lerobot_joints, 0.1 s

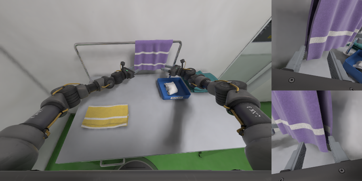R joints 75 30 -114 40 30 33 -78, 817 -250 958, 66 74 -14, 75 -66 0, 50. L joints 67 17 -86 65 6 -7 -108, 795 2 959, 76 -64 -14, -64 -77 0, 50. Torso joints 707. Base. Head 0 47. Camera 130 0 1403, 68 0 -73, 0 -100 0
{"right_j1.pos": 75.3, "right_j2.pos": 30.0, "right_j3.pos": -113.9, "right_j4.pos": 39.6, "right_j5.pos": 30.5, "right_j6.pos": 33.1, "right_j7.pos": -77.8, "right_grip.pos": 46, "left_j1.pos": 67.4, "left_j2.pos": 17.0, "left_j3.pos": -85.8, "left_j4.pos": 64.7, "left_j5.pos": 6.0, "left_j6.pos": -7.4, "left_j7.pos": -107.5, "left_grip.pos": 45, "t1.pos": 707.5, "forward.pos": 0.0, "left.pos": 0.0, "turn_left.pos": 0.0, "pan.pos": -0.1, "tilt.pos": 47.1}

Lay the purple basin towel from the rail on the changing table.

{"right_j1.pos": 74.1, "right_j2.pos": 26.8, "right_j3.pos": -112.0, "right_j4.pos": 34.3, "right_j5.pos": 29.6, "right_j6.pos": 35.1, "right_j7.pos": -77.5, "right_grip.pos": 42, "left_j1.pos": 67.8, "left_j2.pos": 13.7, "left_j3.pos": -85.7, "left_j4.pos": 59.0, "left_j5.pos": 5.6, "left_j6.pos": -4.9, "left_j7.pos": -107.3, "left_grip.pos": 40, "t1.pos": 707.5, "forward.pos": -0.1, "left.pos": 0.0, "turn_left.pos": 0.0, "pan.pos": -0.2, "tilt.pos": 47.1}
